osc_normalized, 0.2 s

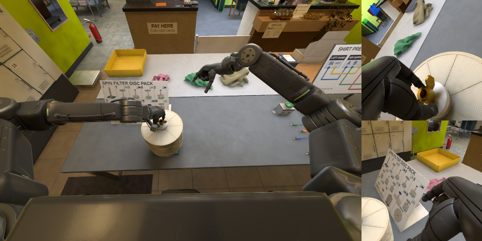R 548 -93 391, -31 49 -82, 84 54 0, 50, tips 12 -3 104, 13 82 106, 5 37 62, -8 34 55, -18 33 50. L 441 90 262, -1 -1 -100, -85 53 0, 16, tips 15 -20 105, 12 -60 106, 5 -38 53, -9 -35 47, -18 -35 43. Base. Head -1 56. Camera 127 -2 742, 56 -1 -83, -2 -100 0

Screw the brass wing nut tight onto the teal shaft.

[0.000, 0.000, 0.000, 0.000, 0.000, 0.000, -0.25, 0.000, 0.000, 0.000, 0.000, 0.000, 0.000, 0.000, 0.000, 0.000, 0.000, 0.000, 0.000, 0.000, 0.000, 0.000, -0.071, -0.041, 0.010, 0.000, 0.000, 0.000, 0.37, -0.008, 0.058, 0.000, 0.001, -0.071, -0.003, 0.000, 0.004, 0.025, 0.002, 0.009, 0.017, -0.002, 0.006, 0.019, 0.000, 0.000, 0.000, 0.000, 0.000]
